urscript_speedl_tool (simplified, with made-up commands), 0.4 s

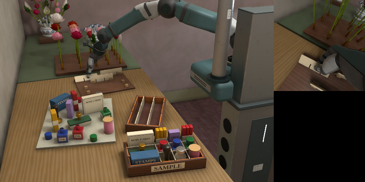R -269 609 1448, -25 85 -46, -32 37 87, 0, tips 15 39 123, 16 54 124, 6 44 69. Base. Camera 637, -1 44 90, 100 2 0

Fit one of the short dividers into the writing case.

speedl(in_tool([0.015, -0.017, -0.035, 0.00, 0.00, 0.00]), a=5)
rq_move(255)
set_thumb([0.000, 0.000, 0.000])
set_index([0.000, 0.000, 0.000])
set_middle([0.000, 0.000, -0.007])
set_base([0.000, 0.000, 0.000])
